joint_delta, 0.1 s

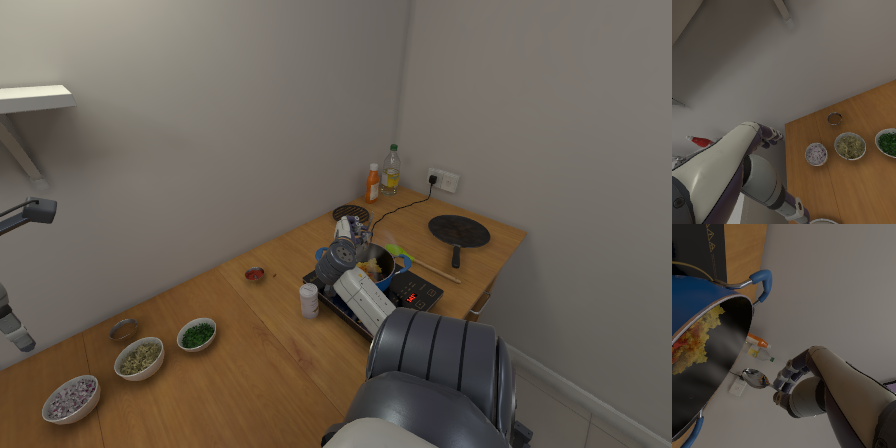R joints -13 26 35 116 -36 -69 -22, 310 -696 1045, -42 -88 -22, 89 -44 6, 2, tips 15 39 125, 24 55 125, 6 55 126, -11 43 57, -22 41 52. L joints 84 0 -65 77 43 -98 63, 619 -83 1167, 0 0 -100, -100 0 0, 96, tips 15 12 123, 21 -106 124, 4 -106 125, -13 -107 122, -28 -104 102. Torso joints 767. Base. Head -63 33. Camera 91 -79 1499, 38 -75 -55, -89 -46 0

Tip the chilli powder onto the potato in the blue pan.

R500500500500500500500498t500510497i499496498m499494497r500500500l501500500 B500500500
